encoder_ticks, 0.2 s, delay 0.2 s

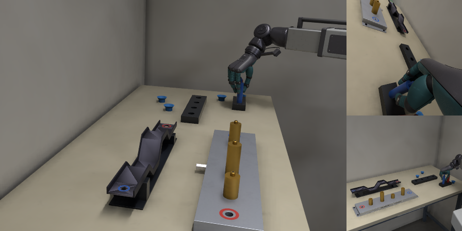R joints 3 90 100 35 -79 -75, 659 74 895, 1 0 -100, 38 92 0, 17, tips 15 28 122, 24 61 122, 6 60 123, -9 31 78, -19 32 71. Torso joints 593. Base. Camera 122 1294 1214, 54 -78 -32, -81 -58 4
2087,3074,100,2452,1154,1198,17,15,28,122,24,61,122,6,60,123,-9,31,78,-19,32,71,593,0,0,2048

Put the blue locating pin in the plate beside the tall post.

2087,3074,100,2451,1154,1197,0,17,42,118,23,58,121,6,53,120,-9,30,75,-18,32,69,593,0,0,2048
